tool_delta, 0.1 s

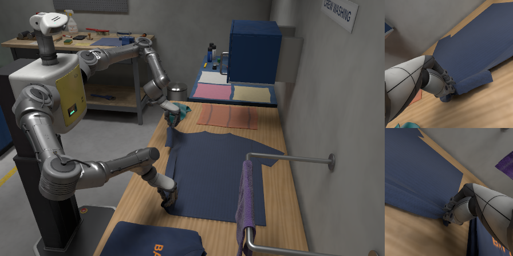R -97 897 925, 0 100 0, 99 0 -15, 0, tips 17 42 135, 27 55 136, 7 57 135, -11 51 132. L -101 826 1423, 0 100 0, -99 0 14, 0, tips 17 -40 135, 25 -53 136, 8 -53 136, -11 -51 132. Base. Camera 1749, 0 51 86, 100 -1 0

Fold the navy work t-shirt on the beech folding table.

R500508494500500500500t505536482i493479490m499489494r500501500 L500475482t505461481i494521490m497511494 B500500500
